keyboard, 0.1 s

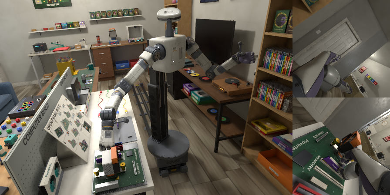R -251 688 743, -21 97 -16, 24 -11 -97, 0, tips 14 38 123, 22 53 125, 6 53 125, -10 43 56, -22 42 51. L 587 307 1150, -73 -18 -66, -68 19 71, 96, tips 15 12 123, 21 -106 124, 4 -106 125, -13 -107 122, -28 -104 102. Base. Camera 740, -3 43 90, 100 8 0

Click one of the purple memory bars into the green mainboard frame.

R> f3 w1
